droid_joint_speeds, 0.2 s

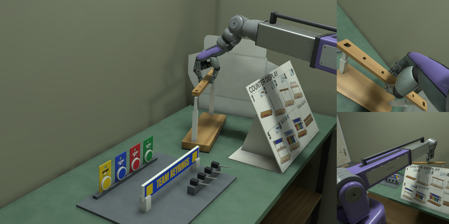R joints 17 94 196 21 -63 -37, 802 -150 220, 1 -1 -100, 96 28 0, 22, tips 15 26 122, 23 63 123, 7 62 123, -8 29 65, -17 31 58. Torso joints 694. Base. Camera 79 1247 697, 50 -79 -36, -84 -54 2

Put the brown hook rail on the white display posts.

[0.00, -0.02, 0.001, 0.02, 0.01, 0.05, 0.92, 0.000, 0.000, 0.000, 0.000, 0.000, 0.000, 0.000, 0.000, 0.000, 0.000, 0.000, 0.000, 0.000, 0.000, 0.000, 0.000, 0.000, 0.000, 0.00]
